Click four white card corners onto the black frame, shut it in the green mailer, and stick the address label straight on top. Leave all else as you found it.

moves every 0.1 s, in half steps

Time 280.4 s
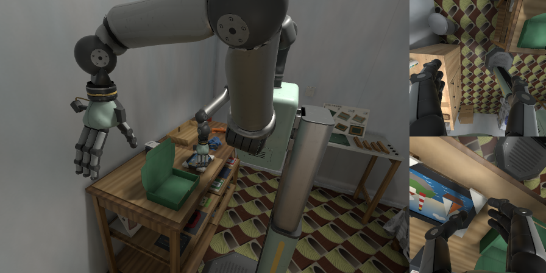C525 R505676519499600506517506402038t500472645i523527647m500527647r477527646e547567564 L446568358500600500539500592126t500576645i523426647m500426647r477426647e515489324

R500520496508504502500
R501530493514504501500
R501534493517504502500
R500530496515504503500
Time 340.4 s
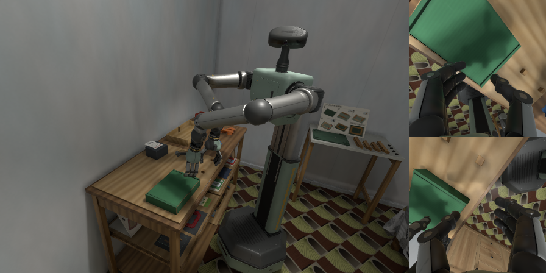C525 R516658498488599497596512524062t500457645i523538647m500538647r477537647e498557560 L488660476481597512478484596044t500532645i523471647m500471647r477471647e555557427

R507496496t500505500i500488500m500488500r500488500 L505496502t500488500i500507500m500511500r500511500
Rt500507500i500488500m500488500r500488500 Lt500494500i500506500m500505500r500505500
Rt500509500i500488500m500488500r500488500 Lt500497499i500501500m500501500r500501500
Rt500511500i500488500m500488500r500488500 Lt500493498i500505499m500503499r500503499
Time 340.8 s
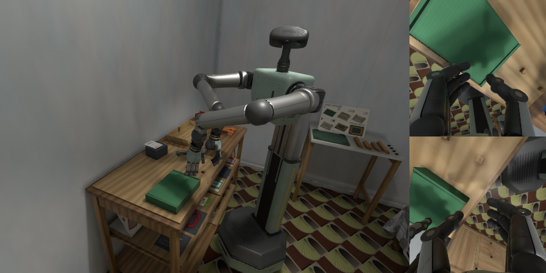C525 R517658498488599497596512524041t500465645i523524647m500524647r477524647e499556560 L488660476481597512478484596029t500524645i523478647m500478647r477478647e555557427

Rt500512500i500493500m500489500r500490500 Lt500497500i500502500m500502500r500502500
Rt500512500i500494500m500495500r500495500 Lt500495498i500503499m500502499r500503499
Rt500513500i500496500m500496500r500496500 Lt500491497i500505499m500505499r500505499
Rt500503499i500498499 Lt500501500i500501500m500500501r500500501
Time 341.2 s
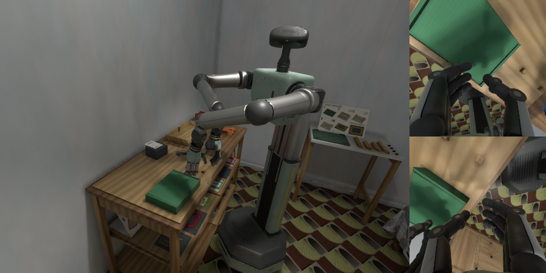C525 R517658498488599497596512524021t500478645i523517647m500516647r477516647e499556560 L488660476481597512478484596018t500517643i523482646m500481646r477482646e555557427

Rt500508497i500493498m500494498r500494498 Li500499501r500499501
R499498503t500501500i500502500m500503500r500503500 L500498500i500498501m500498501
R485494519501512493500t500500501i500505500m500505500r500505500 L496488488
R464488542501530486500t500498501i500506501 L490476473t500501501r500499500
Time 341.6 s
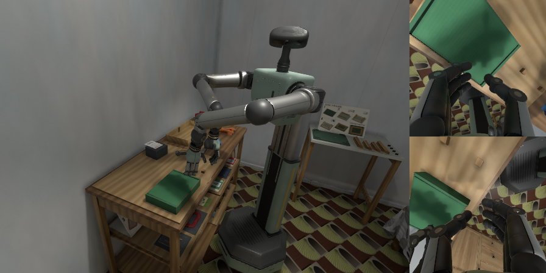C525 R514658500492600498598509518020t500479645i523518646m500518646r477517646e498556563 L487659474481597512478484596024t500521644i523481647m500480647r477481647e555556427

R440484566501546477500 L483462459
R425480584499558469500r500502500e482488610 L479454452i500501500m500502500r500501500
R418478592495562466500m500501500e487484620 L485456463502486499500t500496500i500504500m500505500r500505500
R416476593494564467500 L495464478506468499500t500498500i500502500m500502500r500501500
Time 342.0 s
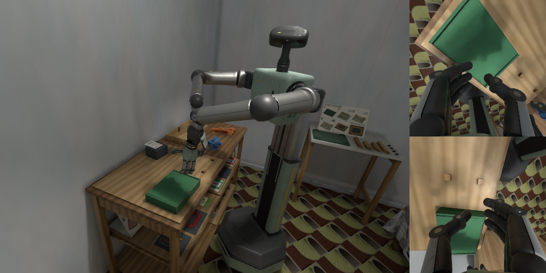C525 R498654518513599496596486475023t500479645i523519647m500520647r477520646e494554585 L483650465480597512472483594020t500520645i523482647m500482647r477482647e557551424

R417478595489564467500 L503466485510450497500t500491497i500505498m500504498r500505498
R417476595486564469500 L503458485512436498500t500498500i500502500m500502500r500502500
R418478596482564471500 L502454483513430500500t500496499i500502500m500503500r500502500
R421478594478564476500 L505456484513430502500t500491497i500505499m500505499r500505499
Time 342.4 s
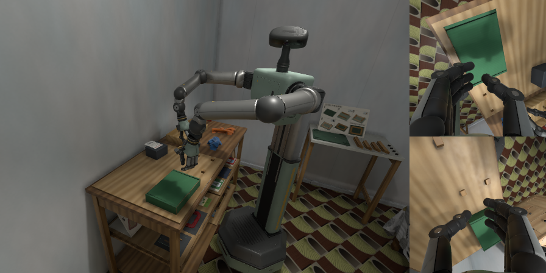C525 R480649537528592474568462438023t500479645i523519647m500520647r477520646e498557612 L483642461475596510432475569013t500516644i523485646m500485646r477485646e562550419

R423478593475562479500 L504456482514430504500t500500501i500500501m500501500r500501500
R423478593473564480500 L504456482514430506500i500499500m500499500r500499500
R423478593470564482500 L502456483513430507500r500498501
R425480593468562487500e551514577 L502458483511430508500i500499500
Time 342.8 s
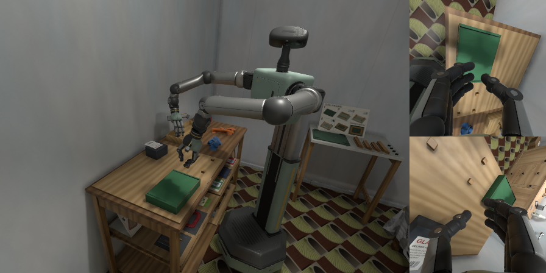C525 R463644557521580443527440425024t500479645i523519647m500520647r477520646e508561634 L483632458467594504409467523012t500515645i523485646m500486646r477485646e566550414

R425480593468564492500 L503462485509442509500
R427480592466564496500 L503472489506456508500
R427480589466564500500 L503484494503474505500
R427480589466564505500
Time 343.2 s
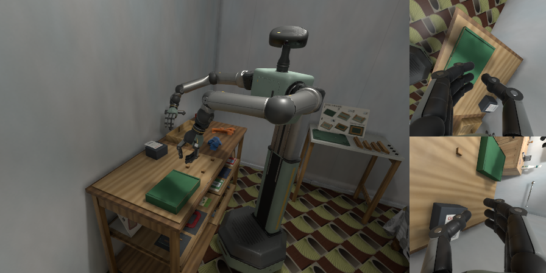C525 R445640577490563423491422438024t500479645i523519647m500520647r477520646e522564650 L483627456462593498408462496013t500516645i523485646m500485646r477485647e568549413

R426478587466566509500
R428478586468564513500
R444480569474554514500
R457484550479542511500
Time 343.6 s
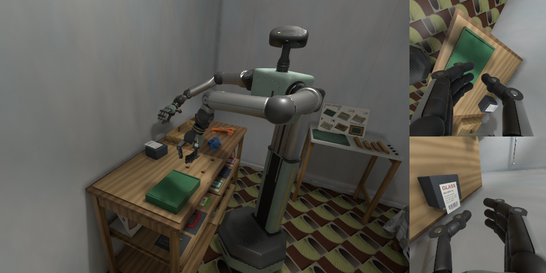C525 R430636594453544424476410463024t500479645i523519647m500520647r477520646e534565659 L483627456462593498408462496013t500516645i523485646m500485646r477485647e568549413

R477490524488524507500
R492496506
hold
hold
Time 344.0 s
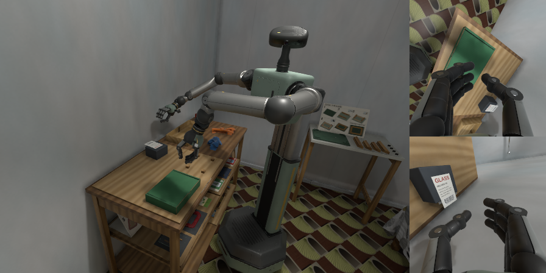C525 R427635596447541426475409468024t500479645i523519647m500520647r477520646e535566660 L483628456462593498407462496013t500516645i523485646m500485646r477485647e568549413

hold
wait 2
R504498495 L504498498
hold
hold
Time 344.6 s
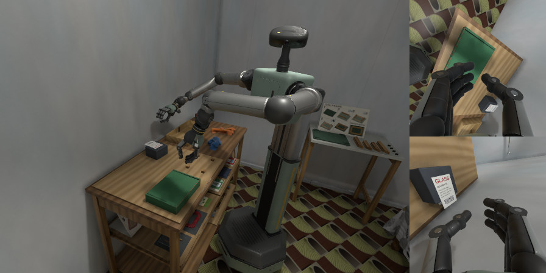C525 R428635596447541426475409468024t500479645i523519647m500520647r477520646e535566660 L483628456462593498407462496013t500516645i523485646m500485646r477485647e568549413

L504498498
hold
R504500498 L504500498
R504510498e494512497 L504512498e496506505
R504526498e496528497 L504528498e496522505
R502540499e496544497 L504542498e496542505
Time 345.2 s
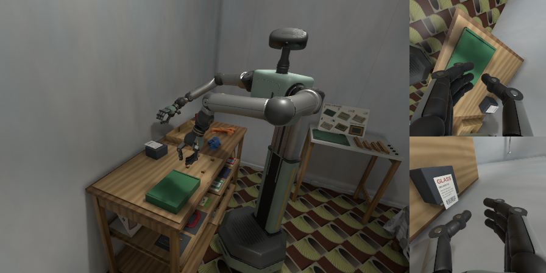C525 R428638596446541426476409467024t500479645i523519647m500520647r477520646e535568659 L484631455462593498407462496013t500516645i523485646m500485646r477485647e568551413

R502550499e495552496 L502550499500500500500e496550505
R502552499e495552496 L502552499e496552505
R504546498e496548497 L503546501e496548502
R504542498e496548497 L504544500e496548502
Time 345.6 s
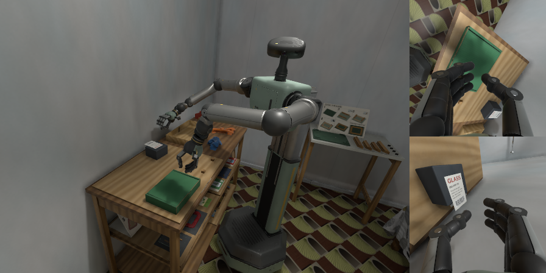C525 R428650596447541426475409468024t500479645i523519647m500520647r477520646e534579659 L483642455463593498407463496013t500516645i523485646m500485646r477485647e568562413

R504536500e499546498 L504538498e496544502
R504526500e500538500 L504528498e497536504
R504512498e500522500 Le497520504
hold
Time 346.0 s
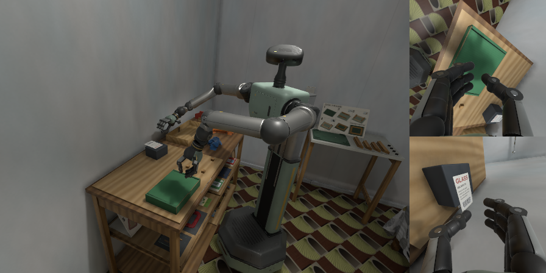C525 R428656596447541426475409468024t500479645i523519647m500520647r477520646e535586660 L483649455463593498407463496013t500516645i523485646m500485646r477485647e568569413

L502496499
hold
hold
L494502510501496493500t500502500i500499500m500499500r500499500
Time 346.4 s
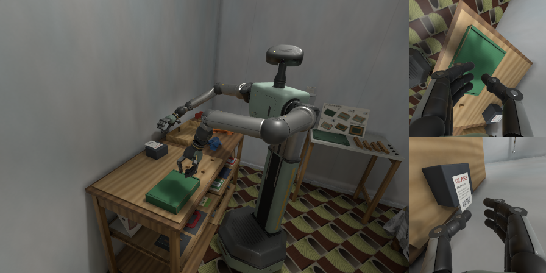C525 R428656596447541426475409468024t500479645i523519647m500520647r477520646e535586660 L483648455462593498407462496013t500516645i523485646m500485646r477485647e568569413

L483504523500490484500t500505500i500495500m500495500r500495500
L471506534501484477500t500505500e428482582
L465506541503480471500t500504500e422474603
L464504542505478470500e423478619
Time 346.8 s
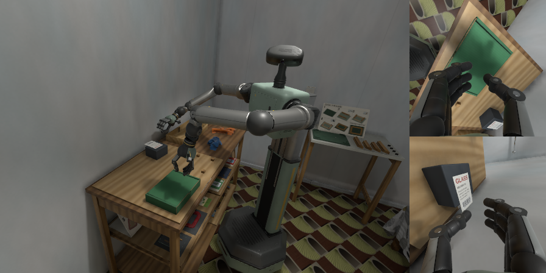C525 R428656596447541426475409468024t500479645i523519647m500520647r477520646e535586659 L478650462479598496403478486022t500520645i523481647m500481646r477481647e555566428

L465504541505480472500e430488628
L472506533506482477500e443498626
R504496498 L479506525505484479500e455508624
L480506522504486482500e460522633
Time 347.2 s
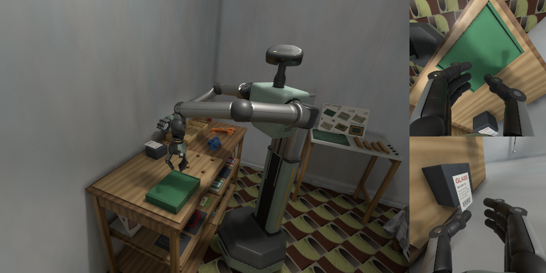C525 R428656596447541426475409468024t500479645i523519647m500520647r477520646e535586660 L471652470499600499404498472023t500521645i523480647m500480646r477480647e543564453

L483512523504486486500e472532633
L485508519504488491500e484532611
L489492513503494494500e494528582
L495486507503498496500e499516548
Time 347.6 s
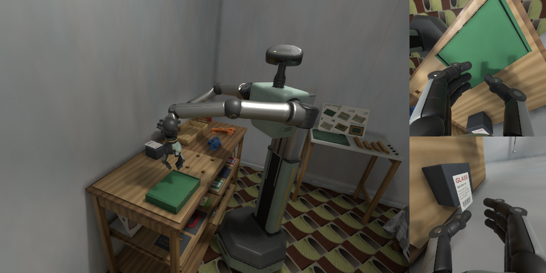C525 R428656596447541426475409468024t500479645i523519647m500520647r477520646e535586660 L467653475507600502407507465023t500521645i523480647m500480646r477480647e539570476

L502492504501500497500e501500518
hold
hold
hold
